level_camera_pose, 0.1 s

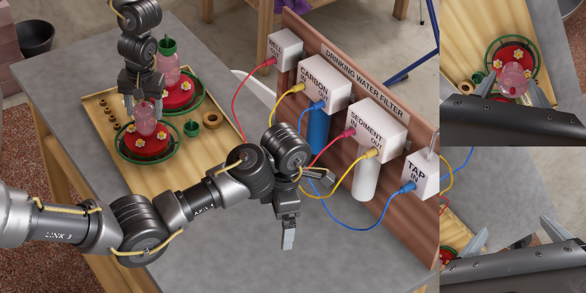R 119 1150 953, 0 100 0, 18 0 -98, 110. L -195 1256 1402, 0 100 -1, -98 1 21, 66. Camera 1388, 0 70 71, 100 0 0
R530787488500600500518500402110 L451814600500600499402501521066

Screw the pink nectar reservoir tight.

L451814601500600499400501501066
